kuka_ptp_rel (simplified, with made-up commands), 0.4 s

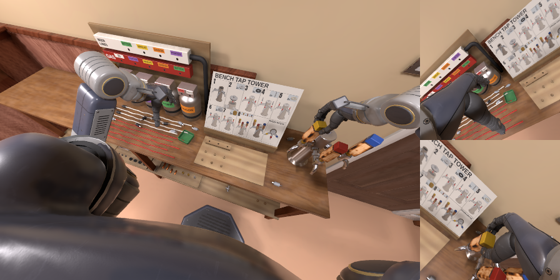R joints 64 98 -87 105 76 -60 39, 519 -244 1115, 1 0 -100, 99 14 1, 34, tips 16 22 125, 24 70 126, 6 71 125, -10 43 56, -22 42 51. L joints 74 58 -50 130 60 -108 26, 382 295 1131, 0 0 -100, -100 0 0, 96, tips 15 12 123, 21 -106 124, 4 -106 125, -13 -107 122, -28 -104 102. Torso joints 660. Base. Camera 98 23 1507, 50 18 -85, 33 -94 0

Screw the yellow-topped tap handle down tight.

R: GRIP(48.6)
R: SET_thumb({thumb_x -0.2, thumb_y -5.3, thumb_z -0.1})
R: SET_index({index_x -0.1, index_y 6.9, index_z -0.1})
R: SET_middle({middle_x 0.0, middle_y 5.5, middle_z -0.1})
R: SET_ring({ring_x 0.5, ring_y -2.2, ring_z 8.3})
R: SET_little({little_x 0.4, little_y -1.4, little_z 5.8})
